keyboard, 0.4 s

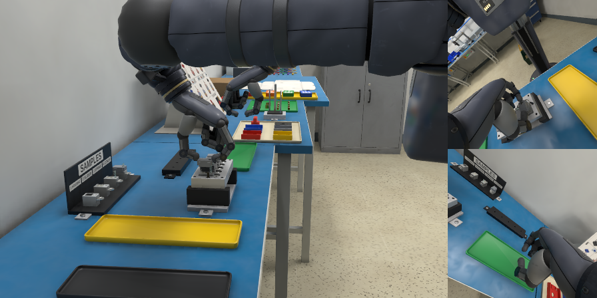R 43 221 1150, 0 100 0, -99 0 13, 6, tips 17 32 107, 18 62 108, 7 43 74, -10 40 66, -22 39 59. L -36 245 828, -2 100 -4, -99 -1 14, 13, tips 17 -27 107, 18 -65 109, 7 -45 63, -10 -43 56, -22 -41 51. Base. Camera 331, 0 26 97, 100 1 0

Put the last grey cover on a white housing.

R> x1 L> d1 f7 w1 q1 x13
